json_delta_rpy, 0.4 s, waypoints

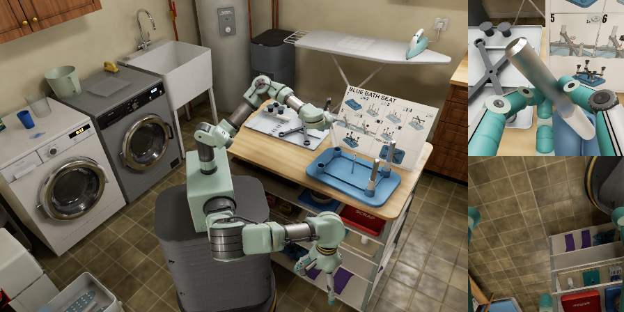R 334 -457 963, 0 0 -100, 0 100 0, 142, tips 0 -82 147, 71 41 147, -71 41 147. L 601 267 1031, 51 64 -57, 86 -37 34, 13, tips 0 24 152, 4 -7 145, -8 -7 148. Base. Camera 68 -1017 1952, 5 78 -63, 99 -13 -9

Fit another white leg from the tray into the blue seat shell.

{"right": {"position": {"x": 0.0, "y": -0.1, "z": 0.0}, "rotation": {"roll": 0.0, "pitch": -0.1, "yaw": 0.0}}, "left": {"position": {"x": 31.0, "y": -48.8, "z": 7.1}, "rotation": {"roll": 22.7, "pitch": 5.8, "yaw": -4.1}, "grip": 0.00, "thumb": {"thumb_x": 0.0, "thumb_y": -25.9, "thumb_z": -9.5}, "index": {"index_x": -9.9, "index_y": 13.4, "index_z": -8.5}, "middle": {"middle_x": 15.0, "middle_y": 20.9, "middle_z": -13.8}}, "base": {"forward": -0.1, "left": 0.1, "turn_left": 0.0}}
